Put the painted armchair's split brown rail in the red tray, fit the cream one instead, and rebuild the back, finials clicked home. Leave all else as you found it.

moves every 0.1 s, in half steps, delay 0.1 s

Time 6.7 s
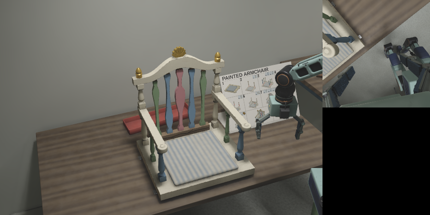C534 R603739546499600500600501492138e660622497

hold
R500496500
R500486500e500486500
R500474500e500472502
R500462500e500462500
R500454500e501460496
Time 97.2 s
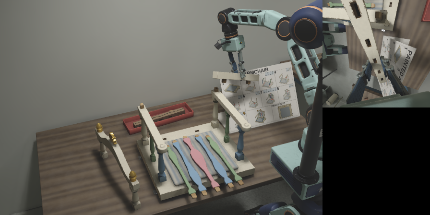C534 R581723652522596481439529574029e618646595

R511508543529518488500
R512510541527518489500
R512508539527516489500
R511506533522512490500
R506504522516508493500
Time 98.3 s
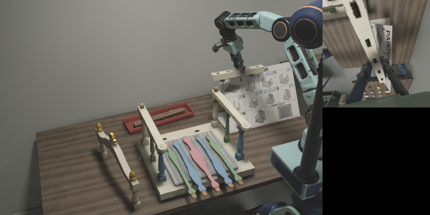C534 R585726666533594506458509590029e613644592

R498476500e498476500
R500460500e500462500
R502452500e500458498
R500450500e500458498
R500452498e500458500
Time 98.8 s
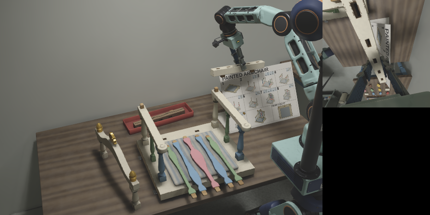C534 R585718666533594505458509590029e613637592

R500458498e500460500
R500460500e500462500
R500462500e500462500
R500462500e500462500
R500468500e500464502
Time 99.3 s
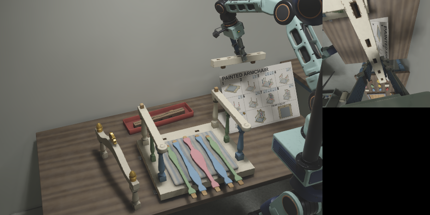C534 R585706666533594505458510590029e613626592

R500482500e500470502
hold
hold
hold
hold
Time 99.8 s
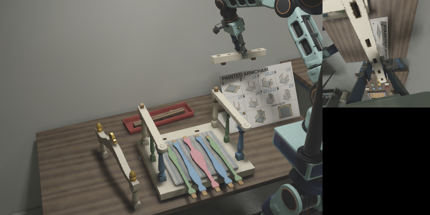C534 R585703666533594505458510590029e613620592

hold
B500501500
B499504500
B497508500
B496512500
B495516501
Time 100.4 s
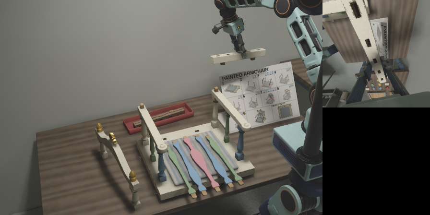C534 R584702665533594505458510590029e612621591

B494520501
B493523500
B493525500
R500498500 B492528501
B491531501
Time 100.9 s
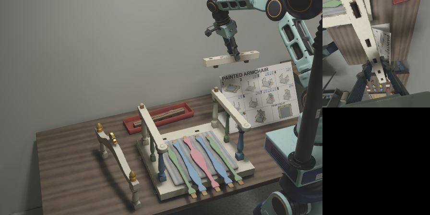C534 R574702658533594506458509590029e602621584

B490533501
B489535501
B489536501
B489537501
B489538501
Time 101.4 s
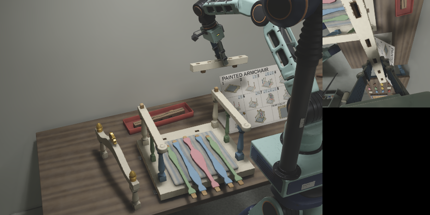C534 R558702646533594506458509590029e586621573

B489538501
B489537501
B489537501
B489536500
B489535500
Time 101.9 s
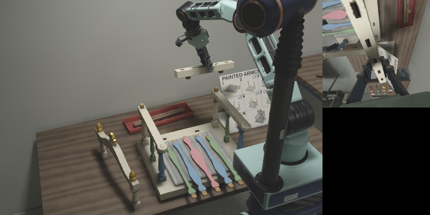C534 R539702634533594506457509590029e568621560

B490532501
B491530501
B492528501
B493525501
B494521501
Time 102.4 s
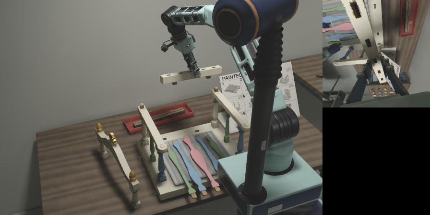C534 R524702623533594506457509590029e553621550

B494518500
B495515500
B497511500
B498507500
hold
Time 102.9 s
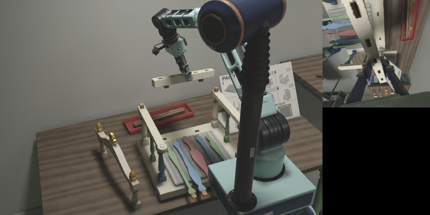C534 R516702617533594506457509590029e545620544

hold
hold
hold
hold
R494516507504504499500
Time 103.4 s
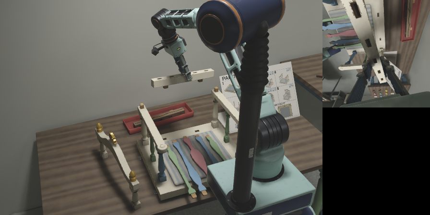C534 R515702617533594506457510590029e544621543

R489536514509508496500
R481562521514512493500
R479582522518514493500
R486596518513510495500
R494600509507504497500
